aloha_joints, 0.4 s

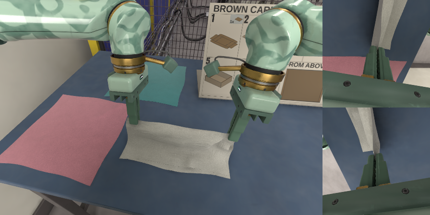R joints 136 27 -110 100 -84 98 -55, 498 -97 85, -25 6 -97, 97 1 -25, 2. L joints 131 35 -104 103 -93 106 -59, 497 137 85, -25 -5 -97, -97 1 25, 2. Torso joints 124. Base. Head 12 44. Camera 255 17 376, 70 15 -70, 21 -98 0
[2.290, 0.608, -1.820, 1.801, -1.631, 1.852, -1.036, 0.02, 2.370, 0.475, -1.924, 1.752, -1.475, 1.707, -0.968, 0.02, 0.124, 0.000, 0.000, 0.000, 0.211, 0.769]

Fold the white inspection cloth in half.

[2.194, 0.483, -1.898, 1.492, -1.619, 1.901, -1.263, 0.03, 2.250, 0.357, -1.996, 1.436, -1.460, 1.793, -1.223, 0.03, 0.124, 0.000, 0.000, 0.000, 0.210, 0.769]
